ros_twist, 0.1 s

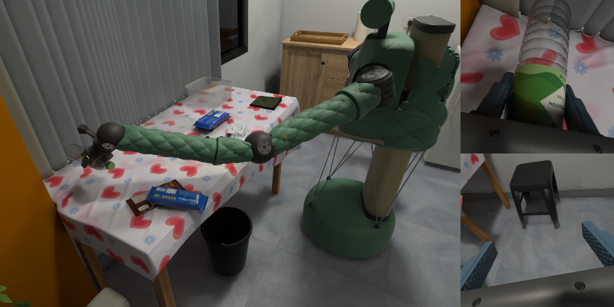R -5 -777 790, 86 6 -50, 7 -100 0, 110. L 1067 756 849, 71 -17 -68, -23 -97 0, 59. Base. Camera 324 1451 1430, 24 -80 -54, -96 -27 -3

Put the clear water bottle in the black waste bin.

right_twist: {linear: {x: 0.000, y: 0.000, z: 0.000}, angular: {x: 0.00, y: 0.00, z: 0.00}}
right_gripper: {position: 0.110}
left_twist: {linear: {x: 0.001, y: 0.003, z: 0.009}, angular: {x: 0.00, y: 0.00, z: 0.00}}
left_gripper: {position: 0.055}
cmd_vel: {linear: {x: 0.000, y: 0.000}, angular: {z: 0.00}}
